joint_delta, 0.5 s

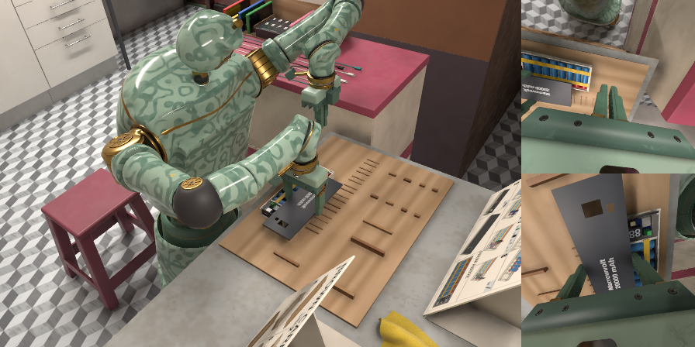R joints 122 16 -95 107 134 -102 33, 463 -10 54, 0 1 -100, -100 3 0, 80. L joints 153 52 -106 134 155 -105 108, 381 197 140, 1 1 -100, 3 100 1, 5. Torso joints 152. Base. Camera 916 -653 851, -51 55 -66, 78 62 -8

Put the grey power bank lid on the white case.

R510442494499517516545490 L500500500500500500500502 B500500500
